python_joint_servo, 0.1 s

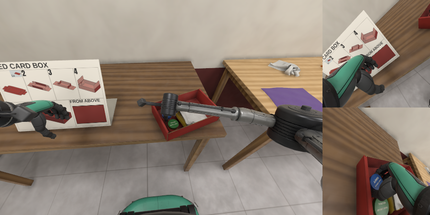R joints 67 34 -83 107 26 -86 88, 501 -72 827, 1 -1 -100, 97 -24 2, 43, tips 14 19 124, 21 77 125, 4 77 125, -12 72 121, -28 73 109. L joints 58 105 -61 138 65 -48 43, 391 321 950, -1 0 -100, -100 8 1, 60, tips 15 -9 124, 21 -84 125, 3 -84 126, -12 -85 122, -28 -87 109. Torso joints 256. Base. Head -5 42. Camera 131 -7 1307, 66 -6 -75, -9 -100 1
right.servo_j([1.161, 0.600, -1.454, 1.872, 0.447, -1.494, 1.538])
right.gripper.move(0.043)
right.move_thumb(0.014, 0.019, 0.124)
right.move_index(0.021, 0.077, 0.125)
right.move_middle(0.004, 0.077, 0.125)
right.move_ring(-0.012, 0.072, 0.121)
right.move_little(-0.028, 0.073, 0.109)
left.servo_j([1.005, 1.826, -1.059, 2.414, 1.135, -0.835, 0.758])
left.gripper.move(0.060)
left.move_thumb(0.015, -0.009, 0.124)
left.move_index(0.021, -0.084, 0.125)
left.move_middle(0.003, -0.084, 0.126)
left.move_ring(-0.012, -0.085, 0.122)
left.move_little(-0.028, -0.087, 0.109)
torso.move(0.256)
base.move(0.000, 0.000, 0.000)
head.move(-0.087, 0.734)

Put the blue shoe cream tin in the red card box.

right.servo_j([1.161, 0.600, -1.454, 1.870, 0.447, -1.493, 1.538])
right.gripper.move(0.028)
right.move_thumb(0.017, 0.038, 0.121)
right.move_index(0.020, 0.063, 0.123)
right.move_middle(0.004, 0.071, 0.124)
right.move_ring(-0.012, 0.071, 0.121)
left.move_thumb(0.015, -0.008, 0.124)
left.move_middle(0.003, -0.085, 0.126)
left.move_ring(-0.012, -0.084, 0.122)
